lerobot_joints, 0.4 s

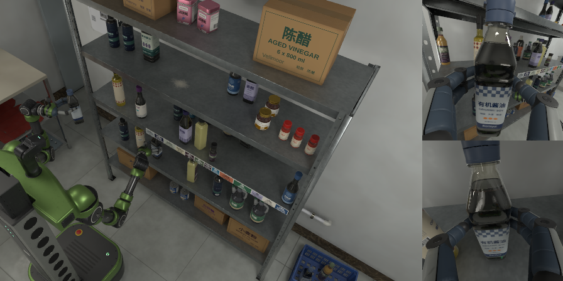R joints -11 20 98 38 -48 66, 774 -60 744, 97 -3 -26, -3 -100 0, 51, tips 0 -37 145, 12 32 147, -12 32 146. L joints 45 43 133 114 -92 86, 492 300 1102, 88 -48 0, -48 -88 0, 51, tips 0 36 145, 12 -32 146, -12 -32 146. Torso joints 272. Base. Camera -324 -1060 2442, 59 32 -74, 55 -83 8
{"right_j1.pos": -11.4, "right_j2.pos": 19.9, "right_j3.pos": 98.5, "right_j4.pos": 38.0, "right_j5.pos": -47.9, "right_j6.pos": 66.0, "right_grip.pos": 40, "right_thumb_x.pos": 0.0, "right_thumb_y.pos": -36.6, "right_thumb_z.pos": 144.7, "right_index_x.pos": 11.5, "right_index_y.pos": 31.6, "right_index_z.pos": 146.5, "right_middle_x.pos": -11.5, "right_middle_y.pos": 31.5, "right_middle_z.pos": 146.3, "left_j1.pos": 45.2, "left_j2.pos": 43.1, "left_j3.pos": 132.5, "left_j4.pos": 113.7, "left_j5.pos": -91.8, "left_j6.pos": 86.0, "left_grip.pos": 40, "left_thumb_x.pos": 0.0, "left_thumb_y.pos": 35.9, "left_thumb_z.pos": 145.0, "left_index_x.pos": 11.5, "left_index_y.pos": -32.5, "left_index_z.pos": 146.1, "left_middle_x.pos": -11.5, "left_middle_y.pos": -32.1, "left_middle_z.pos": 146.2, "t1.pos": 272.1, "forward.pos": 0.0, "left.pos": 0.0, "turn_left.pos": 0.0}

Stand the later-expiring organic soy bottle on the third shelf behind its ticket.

{"right_j1.pos": -11.4, "right_j2.pos": 20.1, "right_j3.pos": 99.1, "right_j4.pos": 37.5, "right_j5.pos": -48.7, "right_j6.pos": 66.8, "right_grip.pos": 29, "right_thumb_x.pos": 0.0, "right_thumb_y.pos": -7.3, "right_thumb_z.pos": 136.0, "right_index_x.pos": 11.5, "right_index_y.pos": 8.7, "right_index_z.pos": 139.7, "right_middle_x.pos": -11.5, "right_middle_y.pos": 8.6, "right_middle_z.pos": 139.4, "left_j1.pos": 45.3, "left_j2.pos": 43.1, "left_j3.pos": 132.6, "left_j4.pos": 113.7, "left_j5.pos": -91.7, "left_j6.pos": 86.0, "left_grip.pos": 29, "left_thumb_x.pos": 0.0, "left_thumb_y.pos": 7.4, "left_thumb_z.pos": 137.7, "left_index_x.pos": 11.5, "left_index_y.pos": -9.0, "left_index_z.pos": 139.4, "left_middle_x.pos": -11.5, "left_middle_y.pos": -8.2, "left_middle_z.pos": 139.2, "t1.pos": 272.5, "forward.pos": 0.0, "left.pos": -0.2, "turn_left.pos": 0.0}
